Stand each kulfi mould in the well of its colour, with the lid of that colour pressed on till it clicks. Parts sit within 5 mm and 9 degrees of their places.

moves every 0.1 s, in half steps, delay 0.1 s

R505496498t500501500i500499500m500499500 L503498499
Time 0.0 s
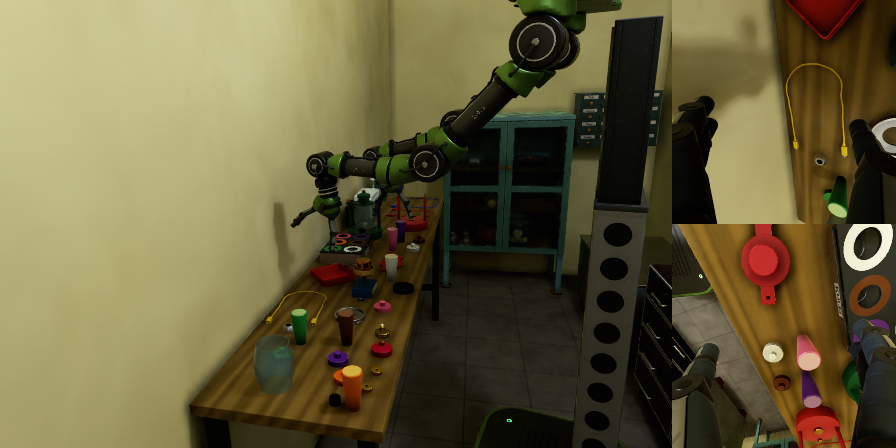C516 R549625714500600500413500549126t500425646i512574647m488574647e604539682 L475615626458588523577548457126t500575645i512426647m488426647e561553578

R497494496504502502500t500509500i500491500m500491500 L502502488500498500500
R488490493507506504500t500512500i500488500m500488500 L500508470500496500500
R470486488512512507500t500511499i500489499m500489499 L497516442500490500500
R455480483519520508500t500510499i500490499m500490499 L496524414500486500500
R438472476523526512500t500511500i500489500m500489500 L494526388500480500500
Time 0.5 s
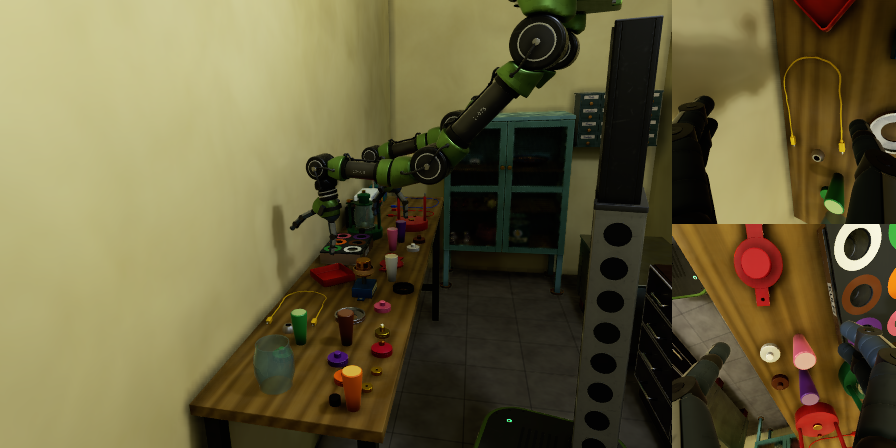C516 R546624714498600504415496552105t500438646i512560647m488560647e604539681 L474617620458588522578548460126t500575645i512426647m488426647e561554576

R428466468526532514500t500512500i500488500m500488500 L493522369501478503500
R425462462526536516500t500512500i500488500m500488500 L488506362503474506500
R424460459525538518500t500512500i500488500m500488500 L484488360505474512500
R427456454520540518500t500504500i500497500m500497500 L478462368506474519500
R432456450517540518500t500515498i500489499m500489499 L474440375505476525500
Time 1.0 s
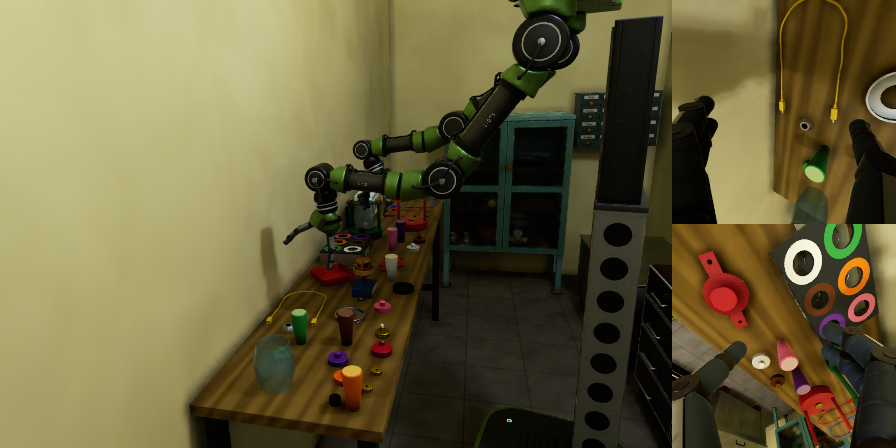C516 R530617708492597523430478568070t500456645i512543647m488543647e601539674 L471619594451586516582551474126t500575645i512426647m488426647e566561564

R434454444515542519500t500503500i500498500m500498500 L472420387505478530500
R438454437513542518500t500514498i500488499m500488499 L473404397505480532500
R439452431510544519500t500497501i500500501m500500501 L477394408507482533500
R442452426507544517500 L483386414506482535500
R448452420502544517500t500494501 L489382419506484535500
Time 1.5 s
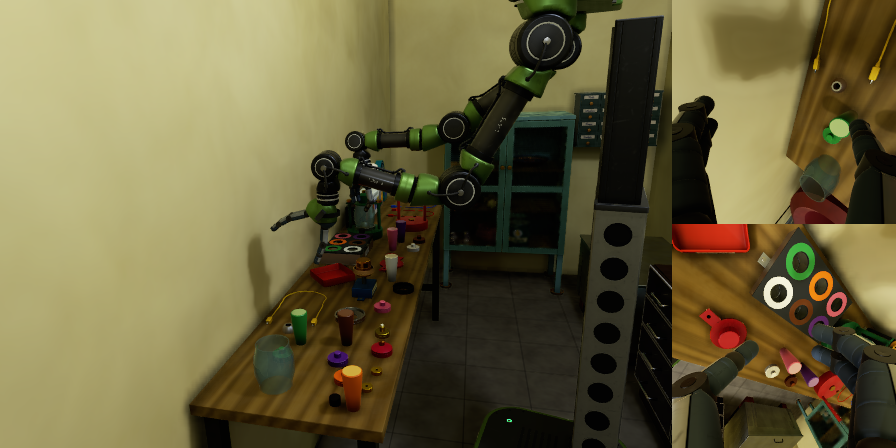C516 R516608696489593535456463582054t500464645i512536647m488536647e598539667 L465602572433573511572568488126t500575645i512426647m488426647e574567555

R451450415500544516500i500502500m500502500 L495378425503484536500
R455452410498544517500 L504376429503486536500
R458452405494544515500 L512374431502486535500
R463452401491544513500 L519374435502488535500
R464452394486544513500 L524378438500488534500
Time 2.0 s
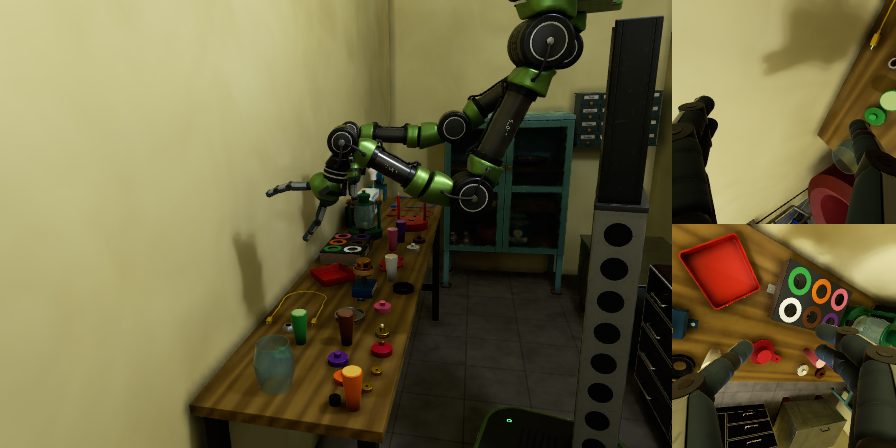C516 R506599678491592538488461591061t500460646i512539647m488539647e595538658 L464577556416554505554584497126t500575645i512426647m488426647e579570550

R468452390484544512500 L528388444501488532500
R471452385483544511500 L530402453501490528500
R476450380479542509500 L526422464499492522500
R479450378477542508500 L522440476500494516500
R483450375474540506500 L515462485499496511500
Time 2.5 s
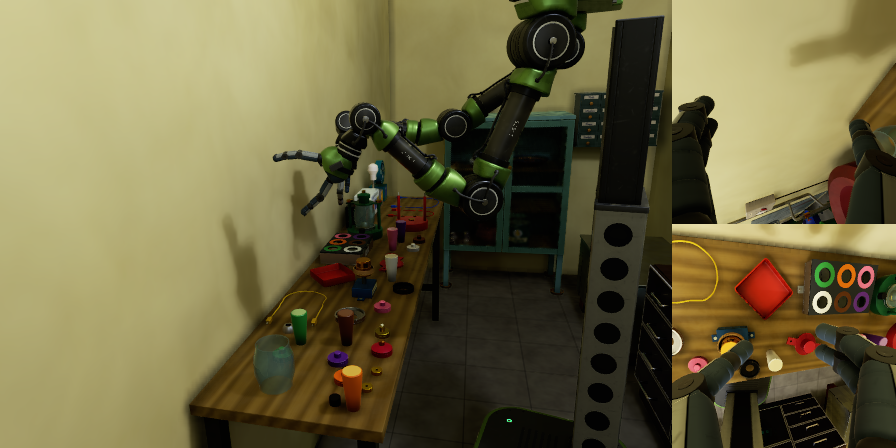C516 R499589655494595530520472594061t500460646i512539647m488539647e592536650 L469556546407537499537593500126t500575645i512426647m488426647e583571547

R487452373473538504500
R490450374472536501500
R495452377470534500500 L504496500
R498454390473530499500
R502460403475524500500
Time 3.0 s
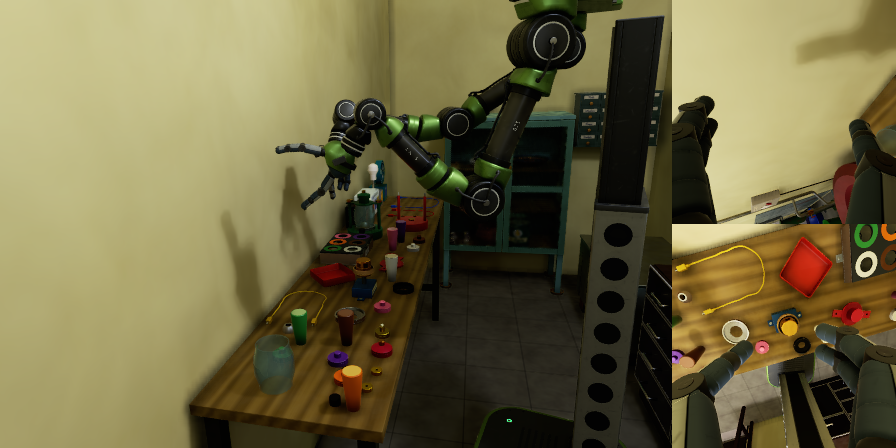C516 R496580629499599512544489589061t500460646i512539647m488539647e591534641 L470553544406533498533594501126t500575645i512426647m488426647e584572547

R504466425480518499500
R505476444485512499500
R505482466489508499500
hold
hold
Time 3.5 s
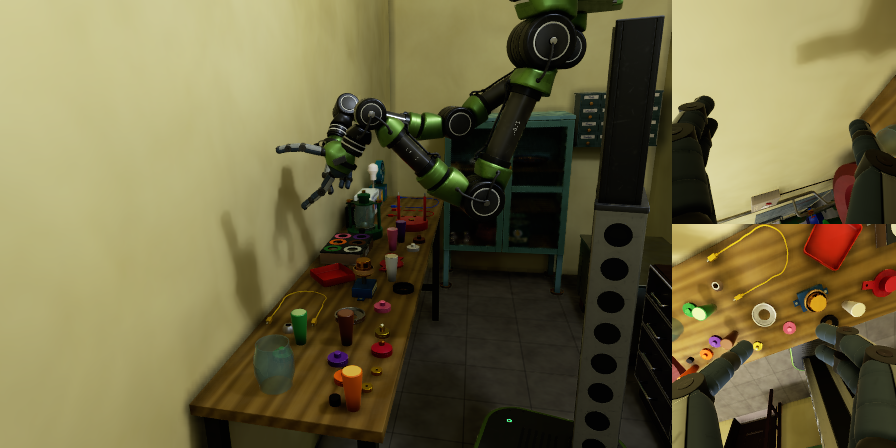C516 R496574615500600501554499584061t500460646i512539647m488539647e591533637 L470553544406533498533594501126t500575645i512426647m488426647e584572547

R503498499
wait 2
R504498500
hold
R506498501 L506496501
R508496502
hold
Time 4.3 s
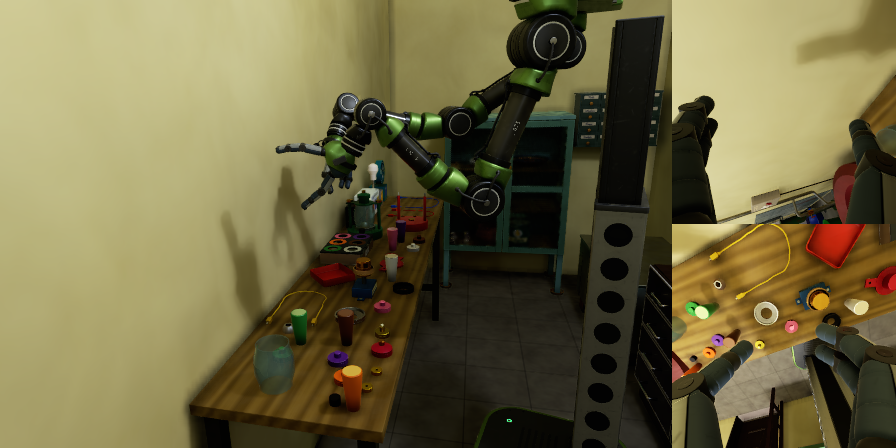C516 R496574614500600500554500584061t500460646i512539647m488539647e591533637 L470553544406533498533594501126t500575645i512426647m488426647e584572547

hold
hold
hold
R504498500 B500501502
B501502510
B503505523
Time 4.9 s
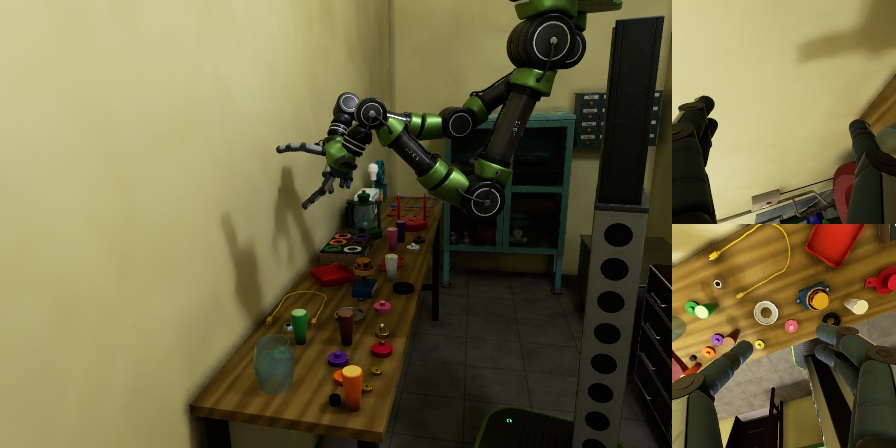C516 R496574614500600500554500584061t500460646i512539647m488539647e591534637 L470553544406533498533594501126t500575645i512426647m488426647e584572546

L503498499 B506508537
B507512548
B508514558
B509516567
B510518575
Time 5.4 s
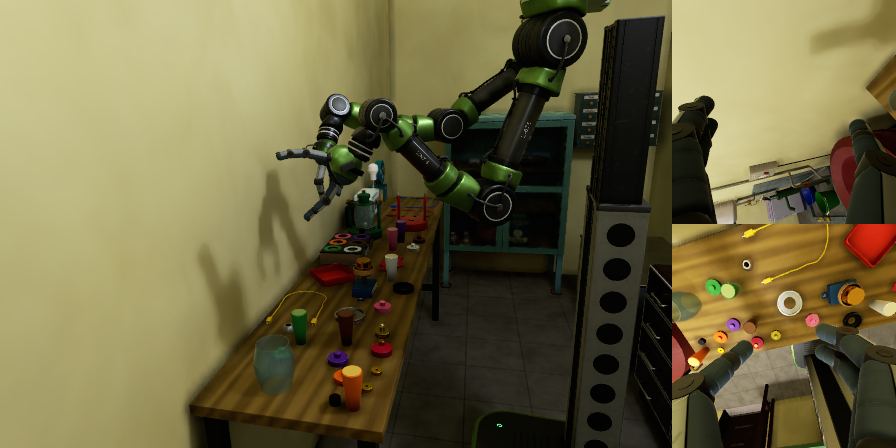C516 R488574585501600500540500592061t500460646i512539647m488539647e580534624 L474553511407534483533594506126t500575645i512426647m488426647e586572534

B510519579
B510520581
B510519581
B510519579
B510517574
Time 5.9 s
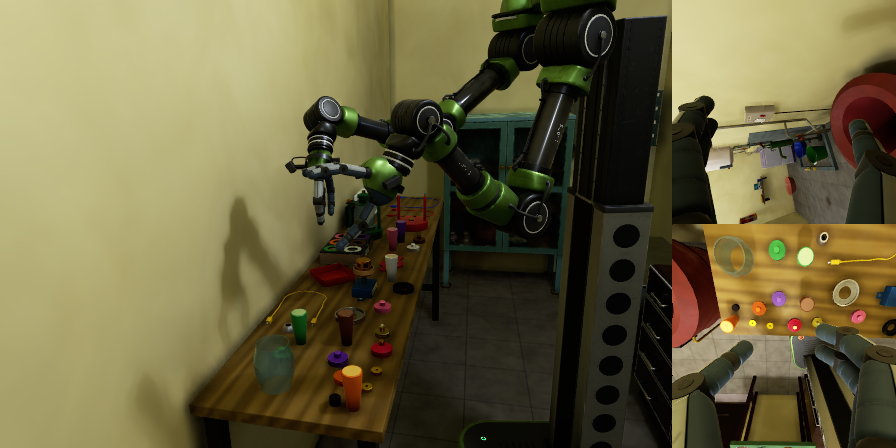C516 R486574535500600500515500599061t500460646i512539647m488539647e564534593 L491553460415533460530594514126t500575645i512426647m488426647e594572508

B509516568
B508514559
B507512549
B505509537
B503506524
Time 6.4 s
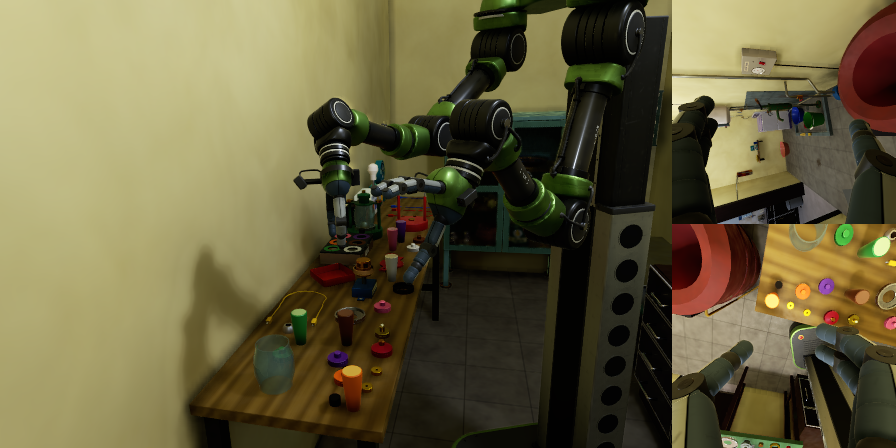C516 R496574488500600500491500600061t500460646i512539647m488539647e557534566 L519553417427534441526594521126t500575645i512426647m488426647e606572490

B501502511
hold
hold
hold
hold
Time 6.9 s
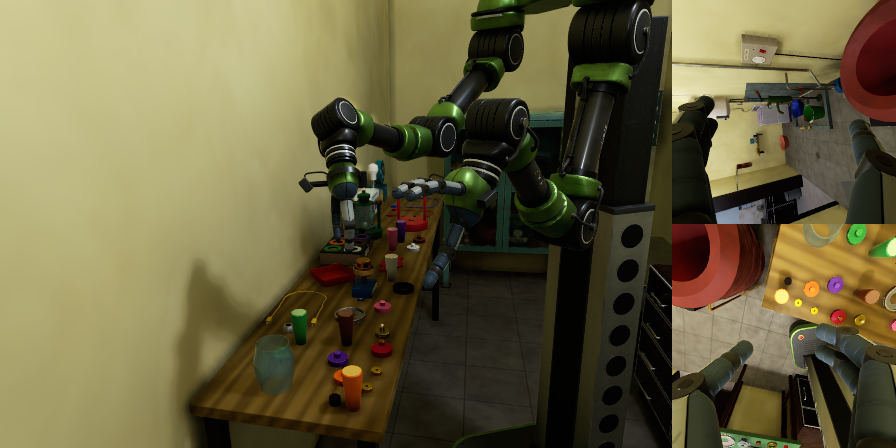C516 R498574484500600500488500599061t500460646i512539647m488539647e557534561 L523552413429533438525594522126t500575645i512426647m488426647e609572487

L504500497
hold
hold
hold
hold
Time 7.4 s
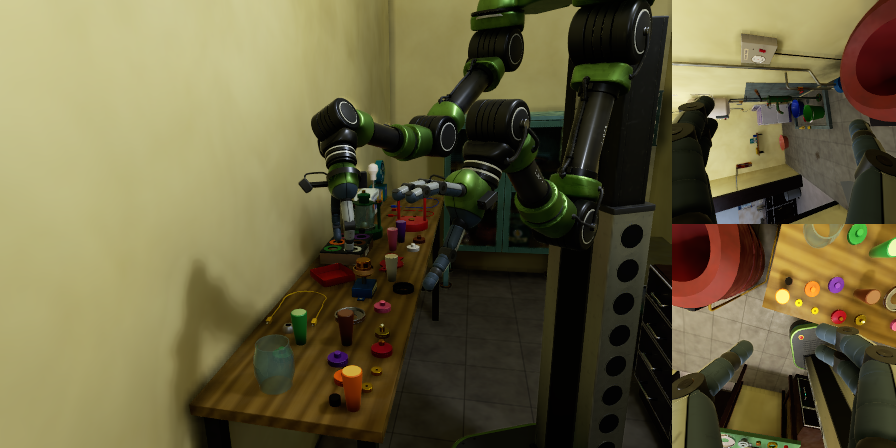C516 R498574483500600500488500599061t500460646i512539647m488539647e557534561 L523553412429533438525594522126t500575645i512426647m488426647e609572487

R502498505
hold
hold
hold
R503502504 L503502504
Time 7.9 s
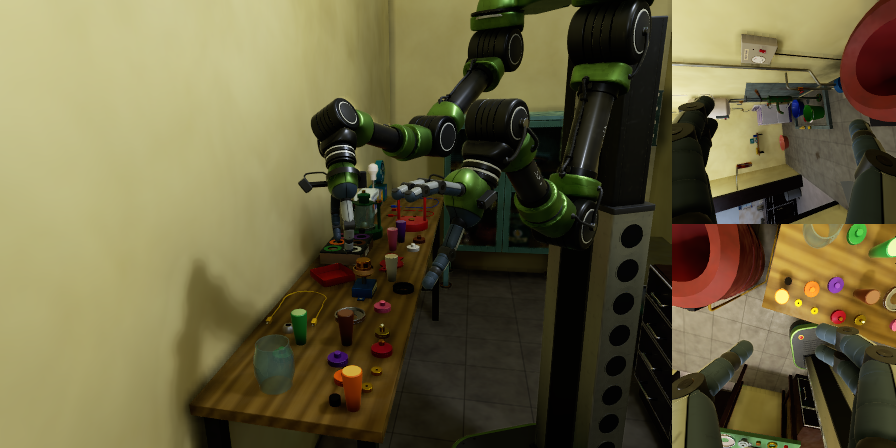C516 R498574483500600500488500599061t500460646i512539647m488539647e557534561 L523553413429533438525594522126t500575645i512426647m488426647e609572487

R503510504e498508499 L503510504e498512499
R503522504e496520498 L502522505e498524499
R503536504e496534498 L503534504e495538497
R503546504e496544498 L501544503e496548498
R503556504e498550499 L502556501e500554500
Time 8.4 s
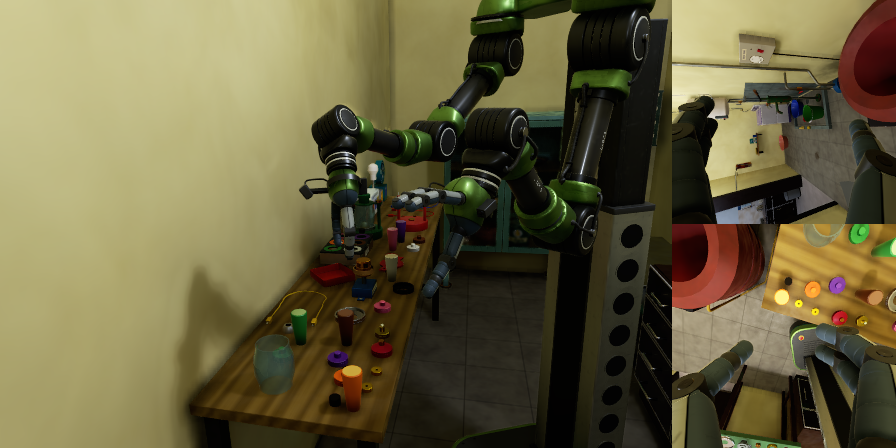C516 R498578483500600500488500599061t500460646i512539647m488539647e557537561 L523557413429533438525594522126t500575645i512426647m488426647e609575487

R503564504e498552499 L502564501e504556502
R503562504e498552499 L503564504e503556504
R503558504e498550499 L503558504e502556501
R503554504e496550498 L503552504e498554499
R503552504e496548498 L503550504e496554498
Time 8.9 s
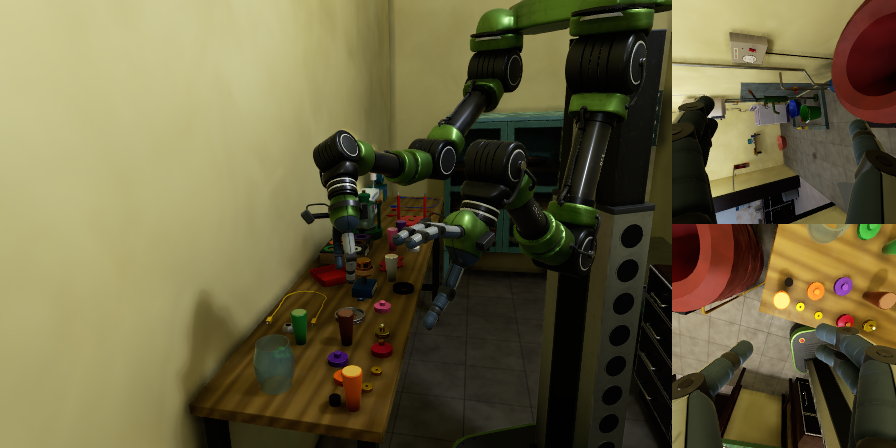C516 R498591483500600500488500599061t500460646i512539647m488539647e557548561 L523570413429533438525594522126t500575645i512426647m488426647e610586488

R501552503e496548498 L501550503e496554498
R501550503e496548498 L501550503e496554498
R501552503e496550498 L501552503e496554498
R503554504e498552499 L503554504e498556499
R504554502e498552499 L503552504e498556499
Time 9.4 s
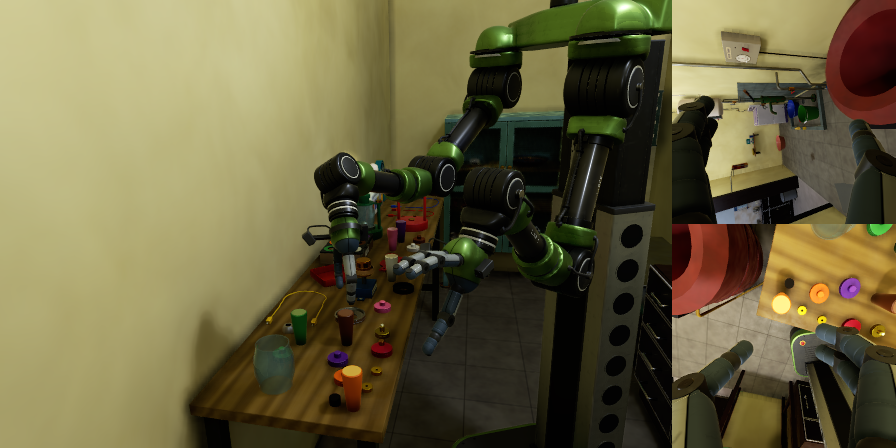C516 R498601483500600500488500599061t500460646i512539647m488539647e557559561 L523579413429533438525594522126t500575645i512426647m488426647e610597488

R504554502e498552499 L503554504e498556499
R504552502e496550498 L502550501e496554498
R503552504e496550498 L502552501e498554499
R503550504e496550498 L502550501e496552498
R503550504e496550498 L503550504e498554499
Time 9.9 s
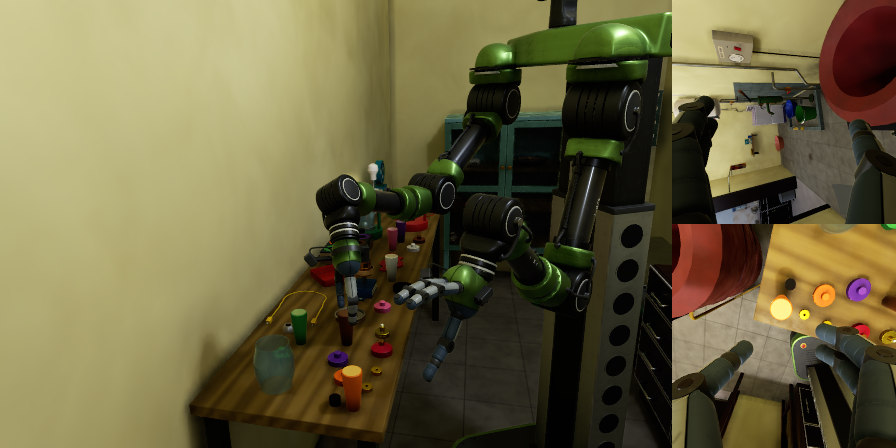C516 R498613483500600500488500599061t500460646i512539647m488539647e557571561 L523592413429533438525594522126t500575645i512426647m488426647e610608488

R503554504e496550498 L503552504e498554499
R501552503e496550498 L503552504e498554499
R501552503e496550498 L501552503e498554499
R501552503e496550498 L501554503e498554499
R503552504e498550499 L501552503e496554498
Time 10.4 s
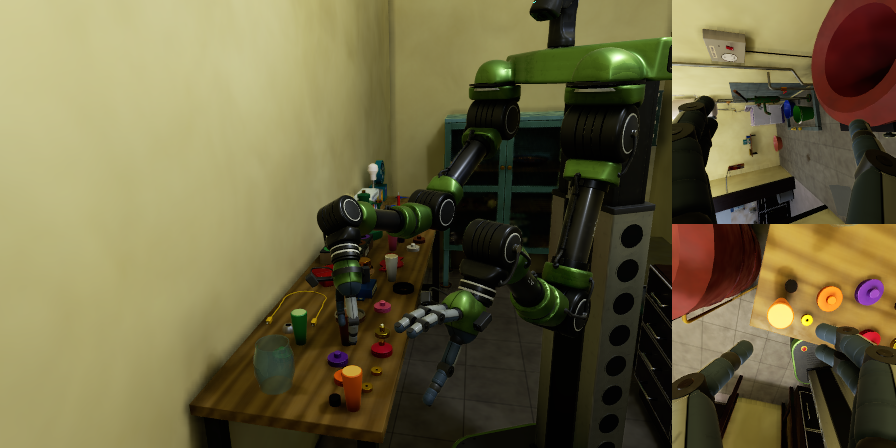C516 R498624483500600500488500599061t500460646i512539647m488539647e557582561 L523603413429533438525594522126t500575645i512426647m488426647e610620488

R504552502e498550499 L501552503e496554498
R504546502e496550498 L503546504e496552495
R504538502e497548496 L504538502e492550494
R501528503e496534498 L504526502e492538494
L502514501
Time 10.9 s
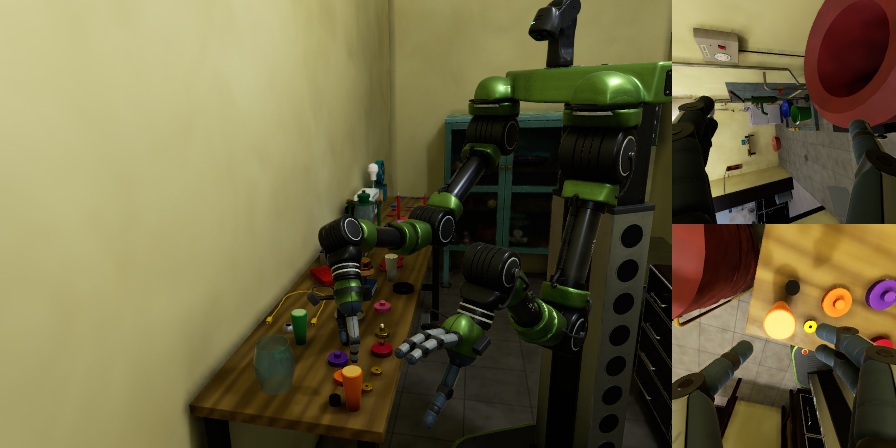C516 R498634483500600500488500599061t500460646i512539647m488539647e557593561 L523613413429533438525594522126t500575645i512426647m488426647e610631488

hold
hold
hold
R504518497
R502538492
R502562492
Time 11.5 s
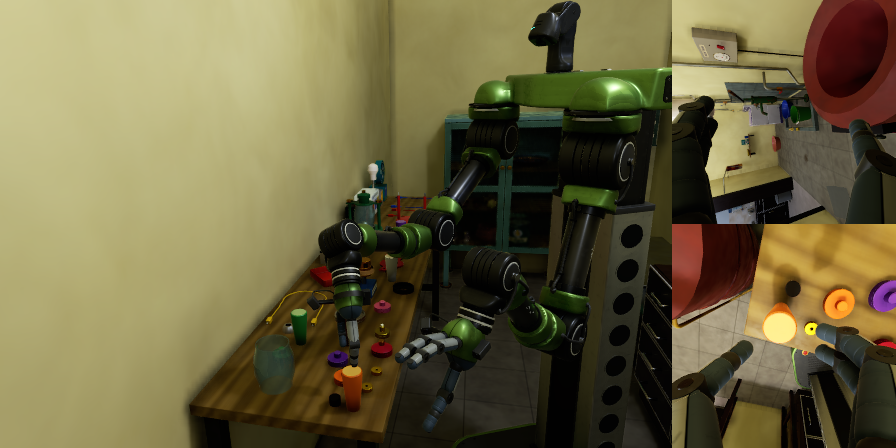C516 R498637483500600500488500599061t500460646i512539647m488539647e557595561 L523614413429533438525594522126t500575645i512426647m488426647e609633487

R502574496t500504500i500496500m500496500
R502570501t500505500i500495500m500495500
R504554502t500505500i500495500m500495500
R502530501t500505500i500495500m500495500
R502514501t500505500i500495500m500495500
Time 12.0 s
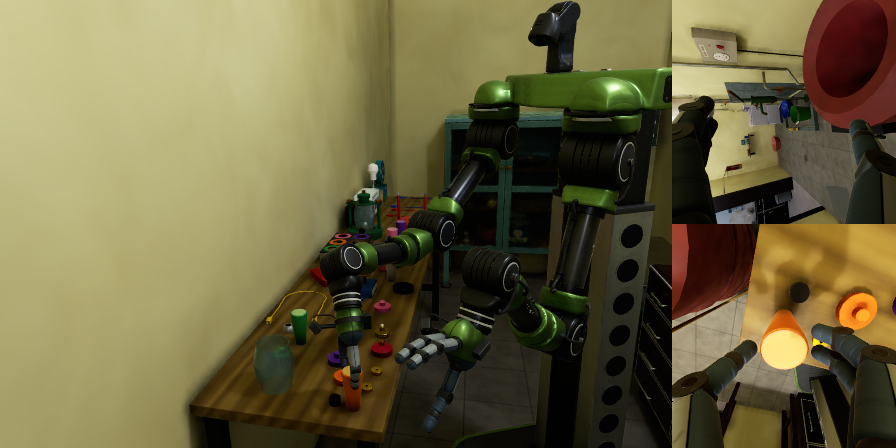C516 R498650482501600500488500599052t500465646i512534647m488534647e557596561 L523614413429533438525594522126t500575645i512426647m488426647e609633487

Rt500505500i500494500m500494500
Rt500505500i500494500m500494500
R503498504t500505500i500494500m500494500
Rt500505500i500494500m500494500
Rt500501500i500499500m500499500
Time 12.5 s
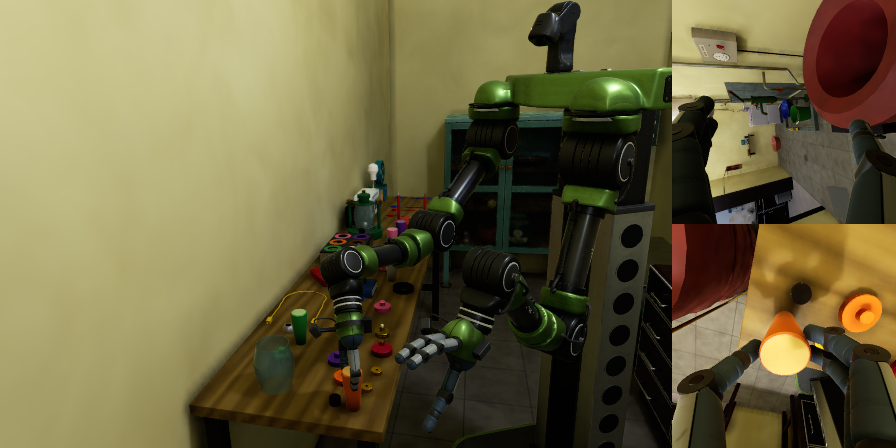C516 R498651482500600500488500599037t500472646i512527647m488527647e557596560 L523614413429533438525594522126t500575645i512426647m488426647e609633487

Rt500505499i500497499m500497499
R503488504t500509497i500494498m500494498
R501470503t500511496i500492497m500492497
R499442511500502500500t500510497
R494418524499504502500i500491498m500491498
R485410553499508502500
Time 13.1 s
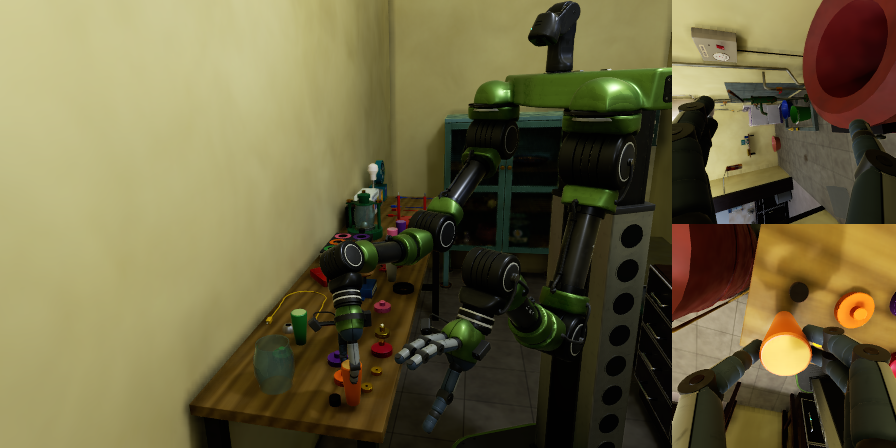C516 R498646482500600500489500599035t500474645i512526646m488526646e557596561 L523614413429533438525594522126t500575645i512426647m488426647e609633487

R474416586500512500500
R466434614501514498500
R463450632501516498500
R463466641500516500500
R465474647500518500500
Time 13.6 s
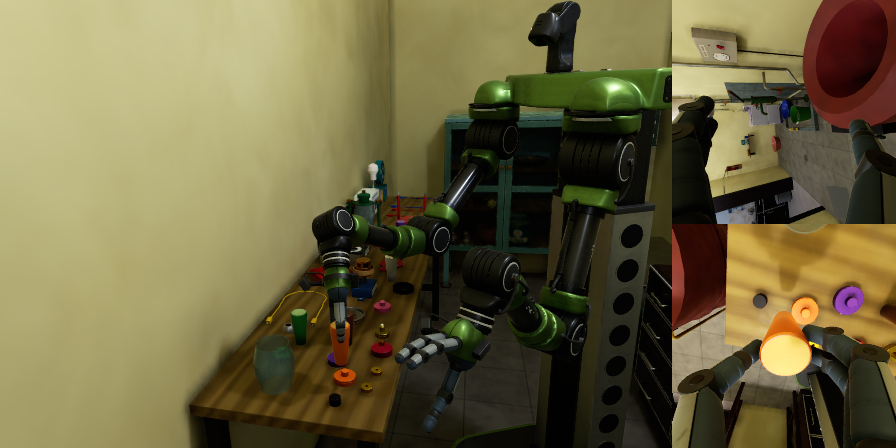C516 R492631501500600500497500600035t500474645i512526647m488526647e556602569 L523614413429533438525594522126t500575645i512426647m488426647e609633487

R468480649500518500500
R473484649501518498500
R474490650503518499500
R477492649503520499500
R479494650500520500500
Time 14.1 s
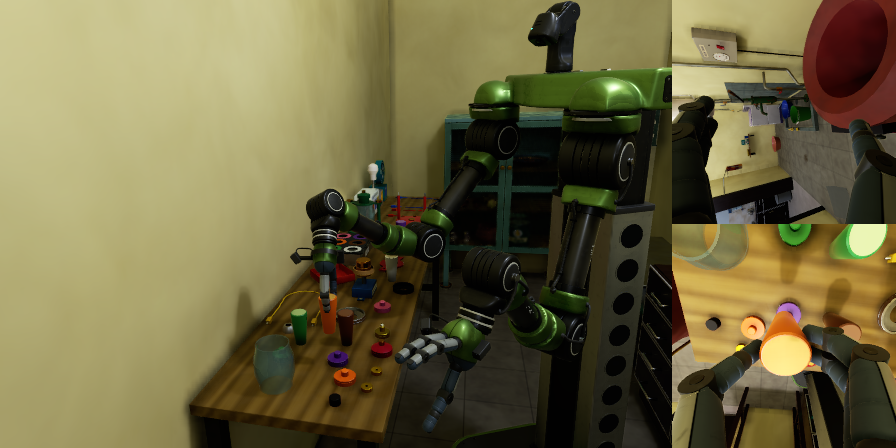C516 R485628531500600500510500600035t500474645i512526647m488526647e555611584 L523614413429533438525594522126t500575645i512426647m488426647e609633487

R481494651500520500500
R484496653500520500500
R485496651502520501500
R488496650500520500500
R489498651501520498500
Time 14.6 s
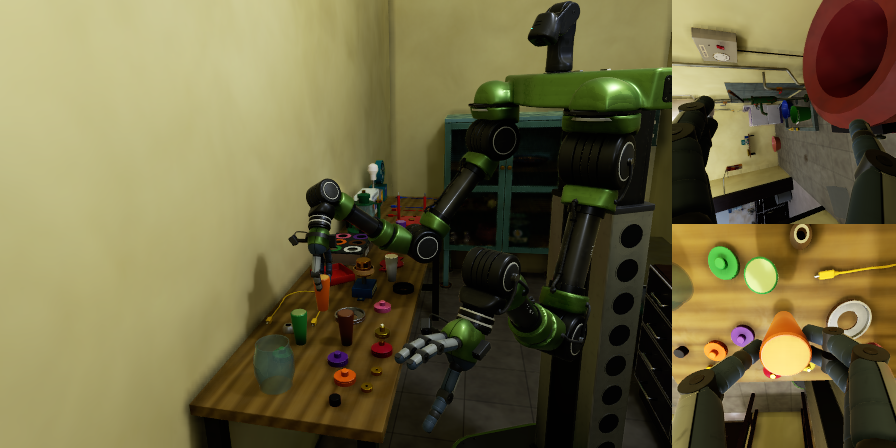C516 R481627561500600499524501597035t500474645i512526647m488526647e556617598 L523614413429533438525594522126t500575645i512426647m488426647e609633487

R489498651501522498500
R492500650503522499500
R494500651502522501500
R497500650502520501500
R498500651500520500500
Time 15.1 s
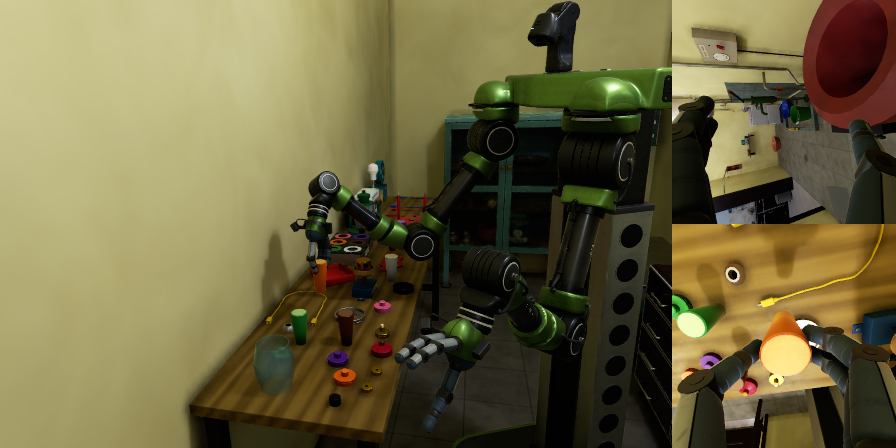C516 R479628591500600500538500592035t500474645i512526647m488526647e557620611 L523614413429533438525594522126t500575645i512426647m488426647e609633487

R501500650500522500500
R503500651500522500500
R506500650502522501500
R507500651502522501500
R508500650502522501500
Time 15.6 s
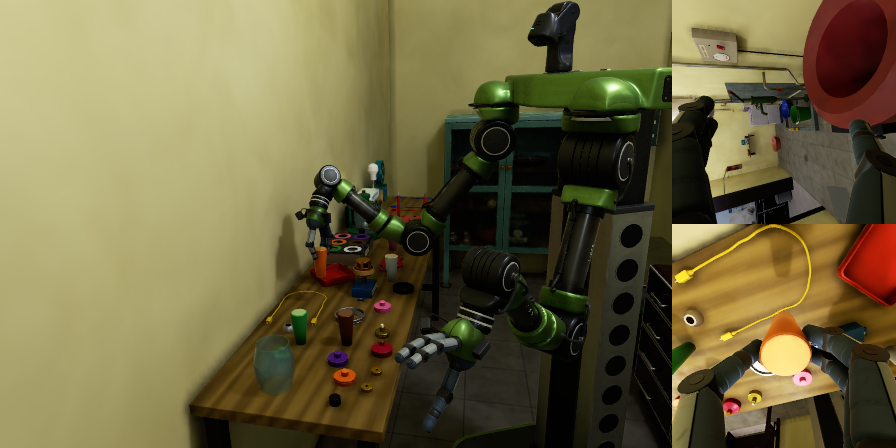C516 R479628622500600499552501586035t500474645i512526647m488526647e558621625 L523614413429533438525594522126t500575645i512426647m488426647e609633487

R511500649500520500500
R513502650501520498500
R516502649501520498500
R517500650502522501500
R518500648502522501500
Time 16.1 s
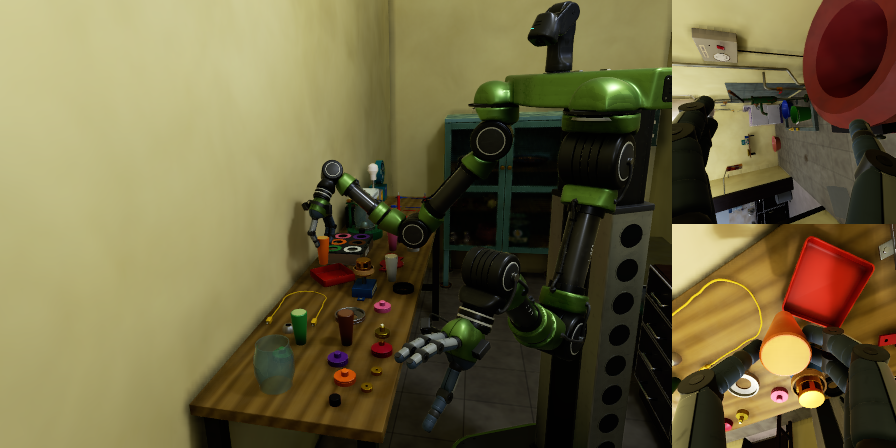C516 R481629652500600499564500577035t500474645i512526647m488526647e559619637 L523614413429533438525594522126t500575645i512426647m488426647e609633487

R520502649502522501500
R521500647500520500500
R523500648500520500500
R523500648502520501500
R525500647502520501500
